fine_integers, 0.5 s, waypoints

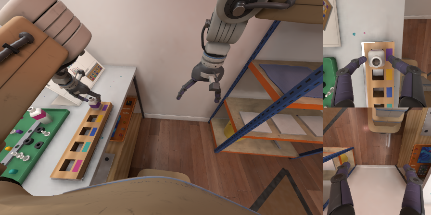R 397 -100 1067, 0 0 -100, 0 100 0, 126, tips 0 -74 146, 0 74 147. L 437 417 948, 26 3 -97, 6 -100 -1, 51, tips 0 34 146, 0 -34 146. Base. Camera 96 10 1378, 61 7 -79, 11 -99 0
39734,-9965,106674,-4,-31396,40,12610,0,-7440,14611,0,7366,14673,43738,41687,94841,-30942,-919,-4106,5072,0,3373,14569,0,-3359,14649,0,0,0

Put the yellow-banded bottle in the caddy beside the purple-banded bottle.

39676,-10032,106688,-3,-31409,23,12610,0,-7436,14613,0,7360,14675,39133,48147,100459,-30918,-1774,-3732,5435,0,3571,14569,0,-3501,14651,-9,8,-1
